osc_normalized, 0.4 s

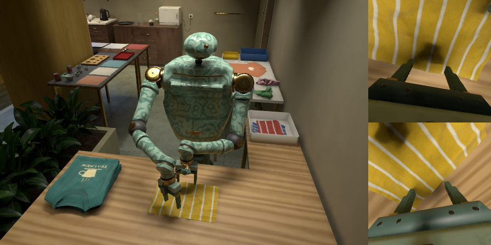R 519 -52 862, 9 13 -99, 54 83 16, 75. L 358 -10 849, 5 1 -100, 1 -100 -1, 79. Base. Camera 1331 146 1801, -85 -15 -51, -17 99 0

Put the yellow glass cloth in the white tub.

[0.002, 0.119, -0.030, -0.134, -0.015, 0.418, -0.36, 0.000, 0.000, 0.000, 0.000, 0.000, 0.000, -0.43, 0.000, 0.000, 0.000]
